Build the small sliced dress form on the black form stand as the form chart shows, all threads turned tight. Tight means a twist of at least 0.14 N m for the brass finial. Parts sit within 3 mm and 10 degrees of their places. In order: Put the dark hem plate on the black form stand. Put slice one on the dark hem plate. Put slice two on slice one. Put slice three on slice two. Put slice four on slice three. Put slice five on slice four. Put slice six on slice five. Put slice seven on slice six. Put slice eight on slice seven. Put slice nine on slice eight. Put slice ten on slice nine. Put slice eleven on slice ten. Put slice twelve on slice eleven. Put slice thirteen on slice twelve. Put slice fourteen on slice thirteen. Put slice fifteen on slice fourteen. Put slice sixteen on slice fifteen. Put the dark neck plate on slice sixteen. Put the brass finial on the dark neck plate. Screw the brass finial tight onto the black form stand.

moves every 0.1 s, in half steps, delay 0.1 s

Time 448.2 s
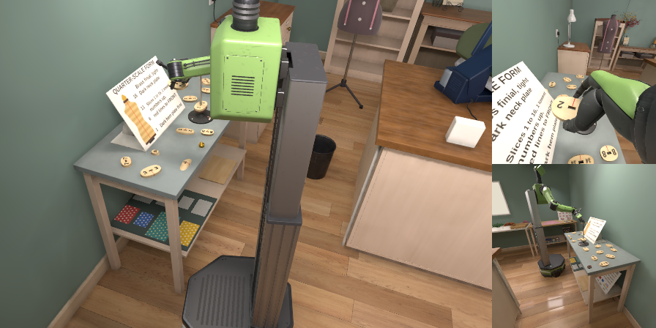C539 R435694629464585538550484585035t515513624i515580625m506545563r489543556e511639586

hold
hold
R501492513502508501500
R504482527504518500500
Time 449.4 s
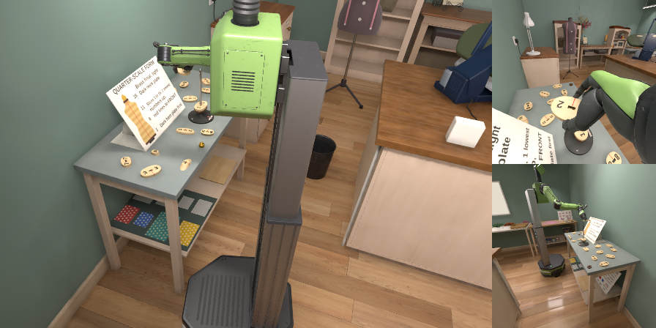C539 R441684647485582555585482550035t516513625i515580625m506545563r489543556e495640586

R522482526499538504500
R524484522498538506500
R524486520498538506500
R526490516498538506500
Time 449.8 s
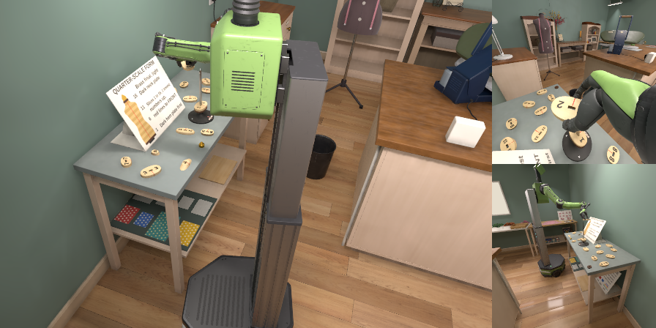C539 R446681653497583556596486526035t515513625i515580625m506545563r489543556e486638585

R524492511498538506500
R525494508495538507500
R524498505495536507500
R525500503495536507500
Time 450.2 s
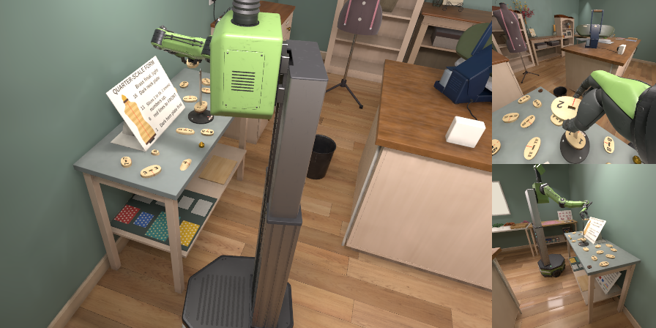C539 R451679655509584553600491499035t515513625i515580625m506545563r489543556e478634585

R524504499495536507500
R525506497495536507500
R522508493496530505500
R516506493498522506500
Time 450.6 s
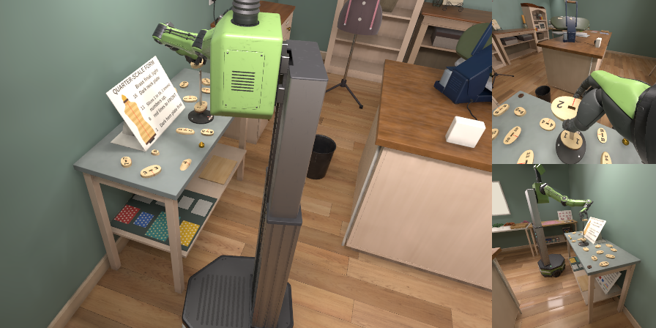C539 R457681655517587547596495474035t515513625i515580625m506545563r489543556e471629585

R508504497499512502500
hold
R501498498500500500500
hold
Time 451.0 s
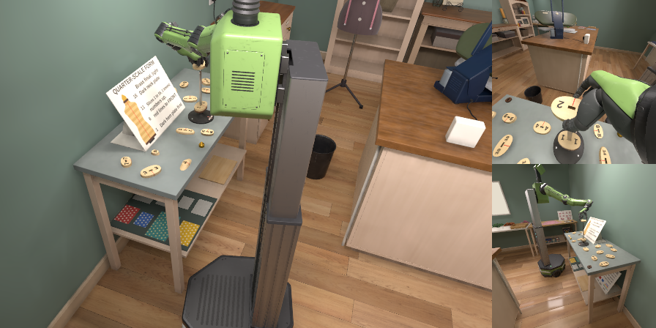C539 R458682654519587544594496467035t515513625i515580625m506545563r489543556e469628585

R500500500t499512499
R500504500500496500500
R503508499499494497500
R503510497
R501510498
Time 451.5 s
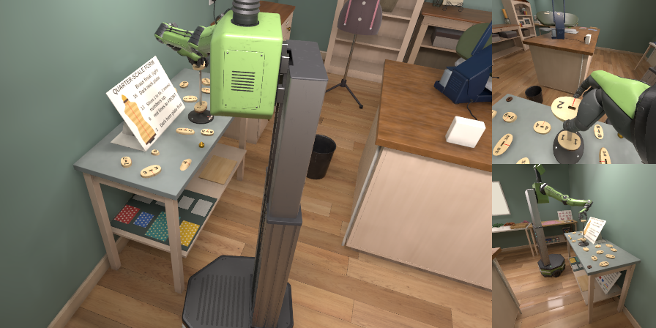C539 R458683654519587545595495469035t514513625i515580625m506545563r489543556e470629585

R500510500
R500510500501500503500
R501508498t502513499
R499508497
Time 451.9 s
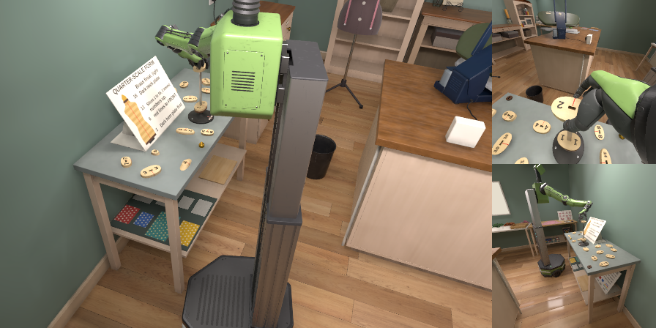C539 R459685654519587545595496469035t514513625i515580625m506545563r489543556e469630585

R501508498
R500510500
R500510500
R500510500499500502500
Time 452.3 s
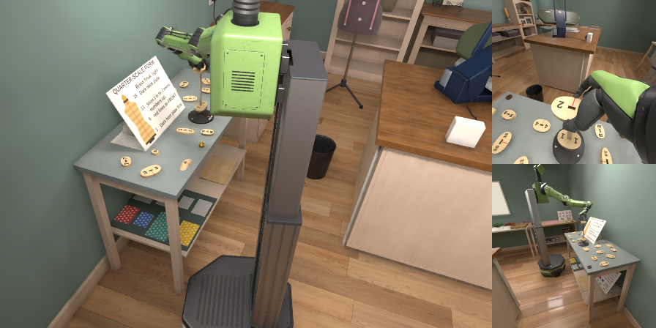C539 R459687654518587545595496469035t515513625i515580625m506545563r489543556e469630584

R500508500
R500508500
R501510498502500501500
R501510498
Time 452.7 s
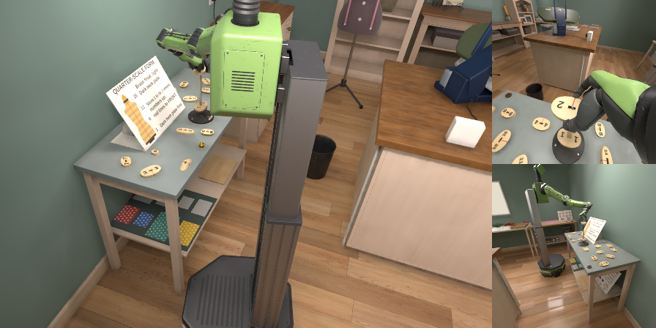C539 R459689654517588545595497470035t515513625i515580625m506545563r489543556e468630584

R500506500
hold
hold
hold
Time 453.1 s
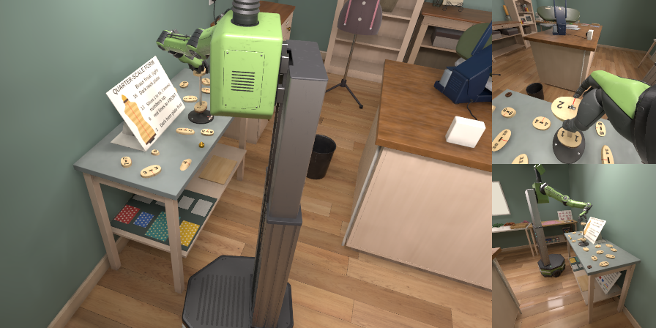C539 R459690654517587546595498470035t515513625i515580625m506545563r489543556e468630584

R500502500500500500500
R500510500e500508500
R500522500e500522500
R500536500e500536500
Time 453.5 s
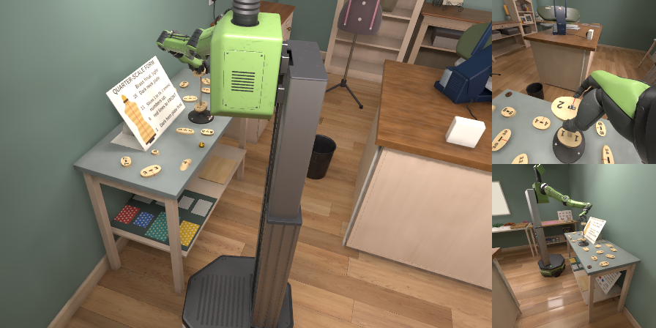C539 R459691654516587546595498470035t515513625i515580625m506545563r489543556e468632584

R500546500e500542500
R500554500e498546499
R500556500e498546499
R500554500e498548499
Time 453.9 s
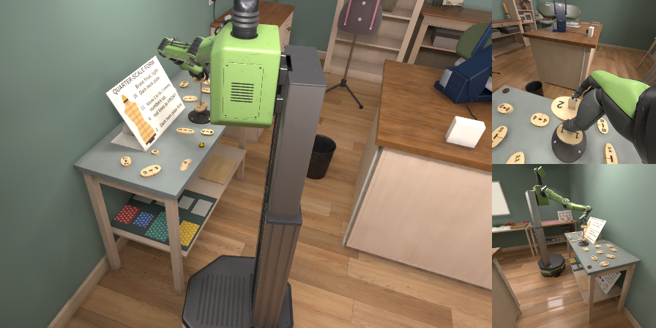C539 R459701654516588546595498470035t515513625i515580625m506545563r489543556e468642583

R499548502e500546500
R499548502e500546500
R500546500e500546500
R500546500e500546500
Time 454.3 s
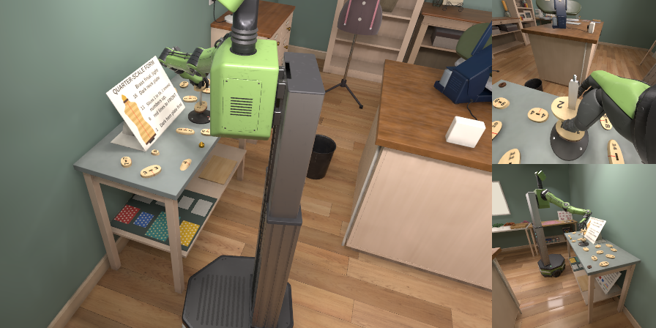C539 R459712654516588546595498470035t515513625i515580625m506545563r489543556e468652583

R499546502e500546500
R499548502e500546500
R500548500e500546500
R500548500e500546500
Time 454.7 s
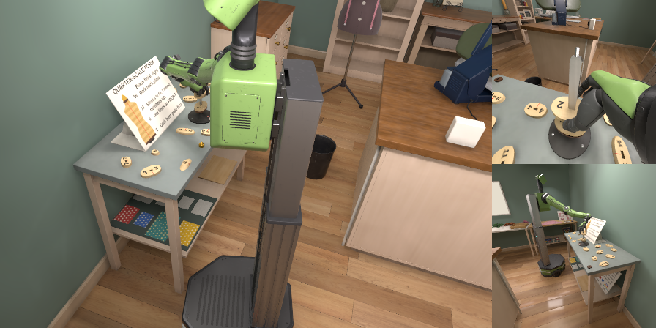C539 R459722654516588546595498470035t515513625i515580625m506545563r489543556e468662583

R499546502e500546500
R499546502t500512498e500546500
R500540500e501544503
R500530500e501538503
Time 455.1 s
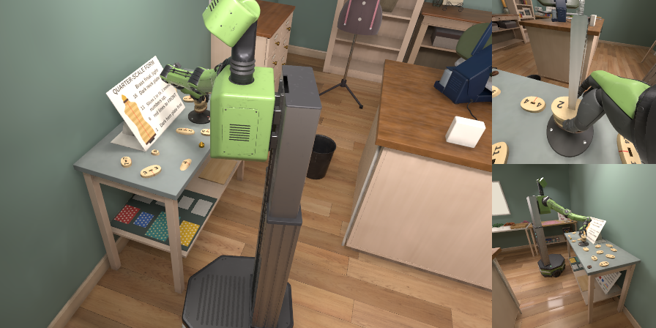C539 R459732654516588546595498470035t515513624i515580625m506545563r489543556e468672583

R500516500e501522503
R500506500
hold
hold
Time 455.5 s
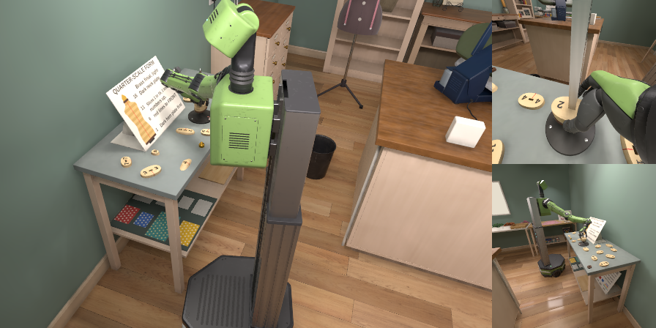C539 R459734654516587546595498470035t514513624i515580625m506545563r489543556e468675584

hold
Rt501511499i501490499
Rt500504500i500496500
R500500500t500499500i500501500
R499496497t500498500i500502500
R495480490498502495500t500497500i500503500
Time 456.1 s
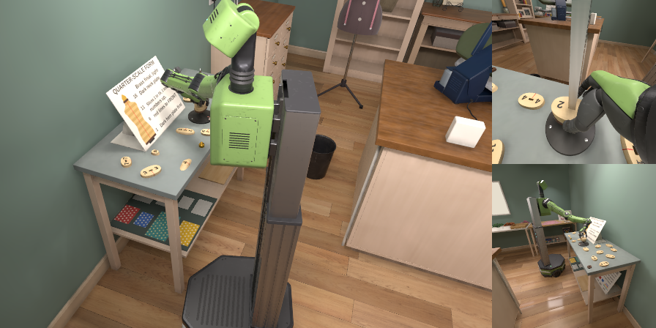C539 R459734654516587546595498470037t515511624i515582625m506545563r489543556e468675584

R488464480496504494500t500496500i500504500
R467456470t500491500i500509500m500499504r500499504
R445460466497498503500t500491500i500509500m500498507r501498506
R432474469497486507500m500498507r501498507
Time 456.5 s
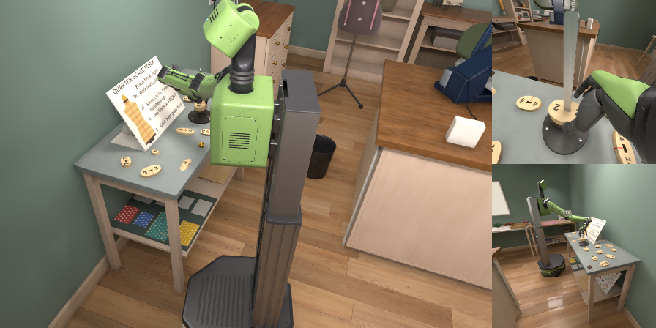C539 R454727649519588544595495468047t514505624i515589626m506545565r489542558e468675583

R433488480499472508500m500500506r500499505
R441496486500464506500m500500505r500500504
R455498489501462503500
R462500487502460501500
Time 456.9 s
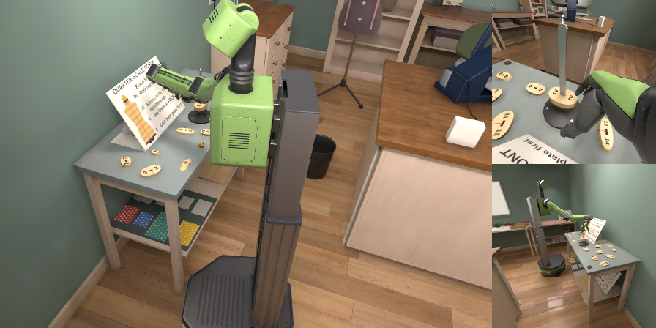C539 R440725645506589545599500488053t514500624i515593626m506543573r490540565e470679581

R465502484502460501500
R467502481501460498500
R470504478501462498500
R472506474501462498500
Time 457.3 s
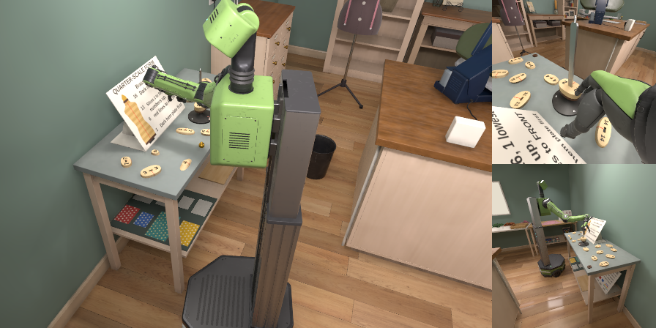C539 R433725642494589546599499516053t514500624i515593625m506543574r490541565e476684581

R473506470501462498500
R473506466499460497500
R475508465500460496500
R477510461498462495500
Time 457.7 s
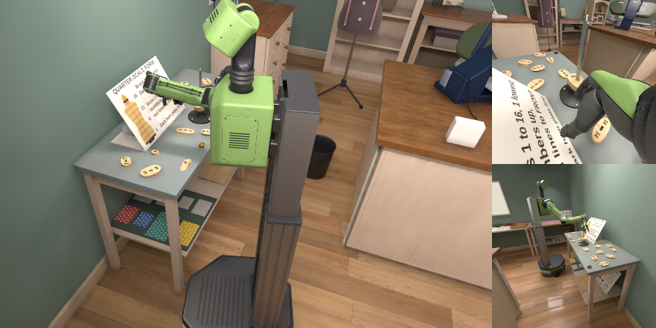C539 R427726635483589543590497543053t514500624i515593625m506543574r490541566e483688580

R478510457498462495500
R480512452497462497500
R483512450497462497500
R484512447498462495500
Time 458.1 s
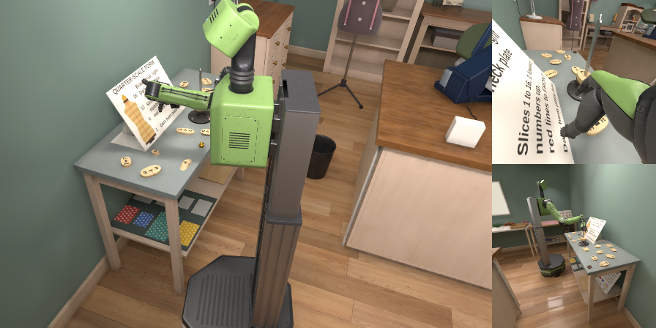C539 R423728626475590536575495566053t514500624i515593625m506543574r490541566e489692579

R485512445498460495500
R488512442497462497500
R489512440497462497500
R490512436497462497500
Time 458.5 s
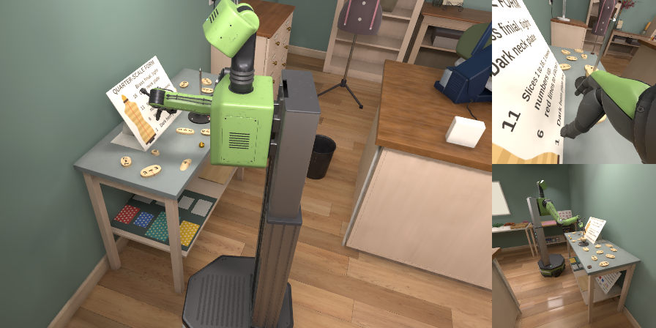C539 R420731614469591526554494584053t514500624i515593625m506543574r490541566e496694578

R491512434497460497500
R494510433497460497500
R496510432497462497500
R498508428496462499500
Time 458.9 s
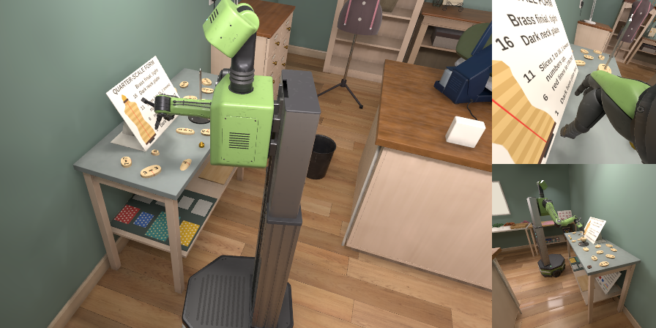C539 R419733601466593515528495596053t514500624i515593625m506543574r490541566e503696576

R499508426496462499500
R499504425496460499500
R502504423496460500500
R503502422495462502500
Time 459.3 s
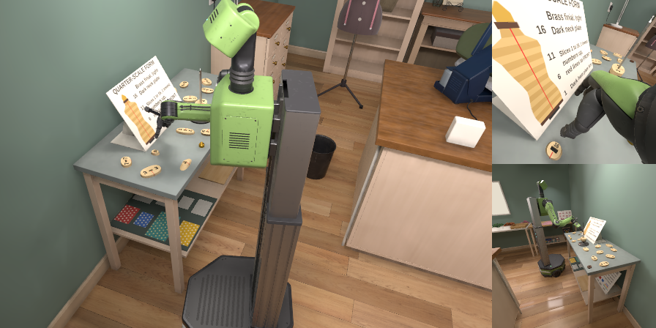C539 R419734585464593503500497600053t514500624i515593625m506543574r490541566e510698574

R504498422497462503500
R504496422497460503500
R505494420498462506500
R505490420497462507500
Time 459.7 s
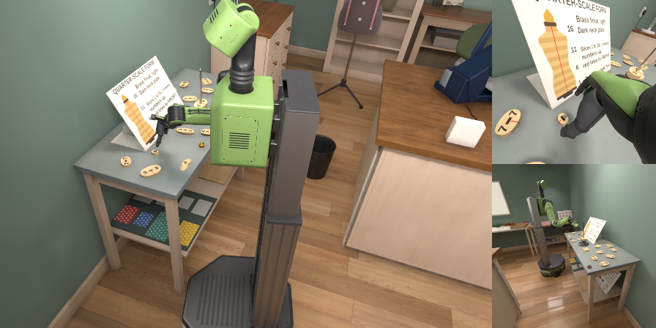C539 R420733569463593490473499596053t514500624i515593625m506543574r490541566e516699571

R507488421496462509500
R507484421498462510500
R506482425498464512500
R505482438498470512500
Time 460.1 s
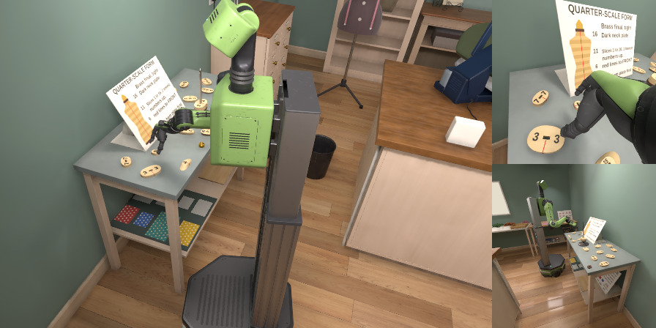C539 R421730553462590479448498585053t514500624i515593625m506543574r490541566e523701567

R505488455498480510500
R503494475500488504500
R502498490499496502500
hold
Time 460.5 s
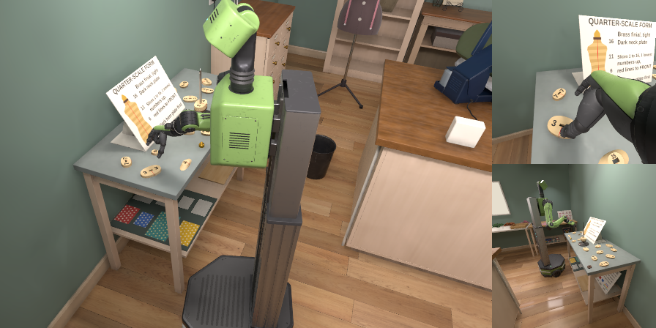C539 R422727545460588473437495578053t514500624i515593625m506543574r490541566e525701565

hold
R500502500
R500512500e498512499
R500528500e498530499
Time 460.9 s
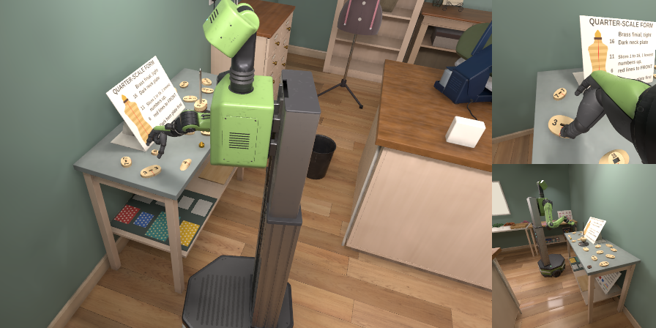C539 R422728545460587473438496578053t514500624i515593625m506543574r490541566e526702565

R500542500e498544499
R500550500e501548498
R500552500e501548496
R501546498e501546498
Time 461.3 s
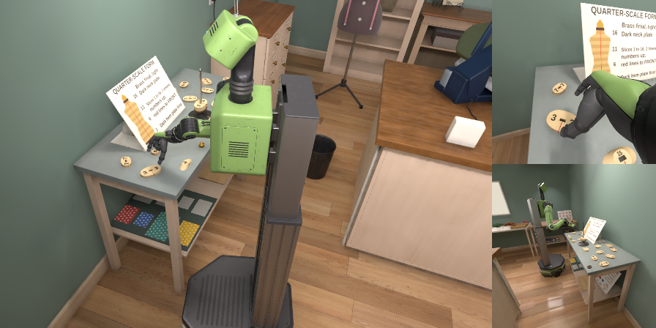C539 R422738545460587473438496578053t514500624i515593625m506543574r490541566e526711565

R501530498e497538501
hold
hold
hold
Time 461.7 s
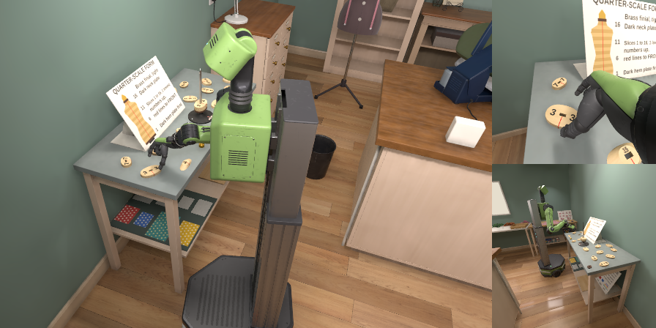C539 R422742545460587473438495578053t514500624i515593625m506543574r490541566e525716565

hold
hold
R494514498
R490526494499498497500
R485536488497498497500
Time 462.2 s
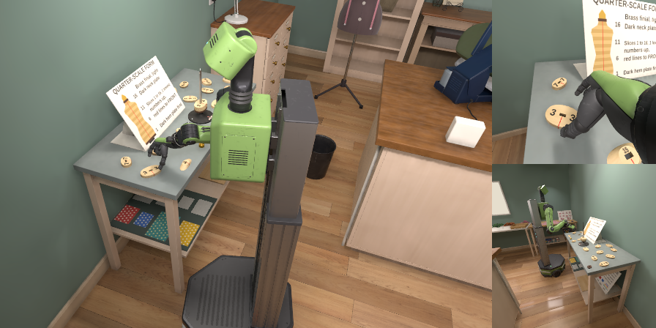C539 R421744545460588473438496578053t514500624i515593625m506543574r490541566e525718562

R484542485496496499500
R485538488
R488528491498498499500
R493514495
